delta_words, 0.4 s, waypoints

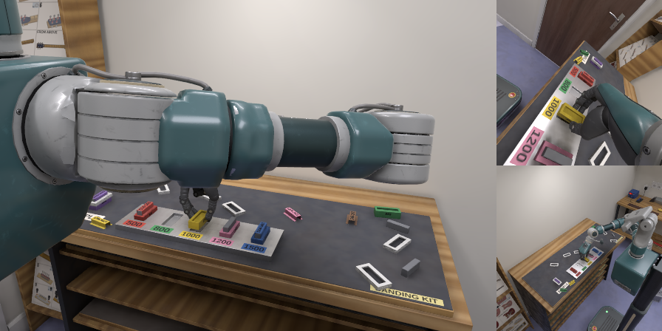R -105 400 742, -1 100 0, -95 -1 31, 22, tips 15 26 125, 24 63 126, 6 63 126, -10 42 58, -21 41 52. Base. Camera 456, 0 36 93, 100 -1 0

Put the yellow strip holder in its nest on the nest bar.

R right 2 down 9 away 4 tipnear 1 ccw 1 tipleft 1 close 14t500509498i499498500m499496498r500499501l500500500 B500501500
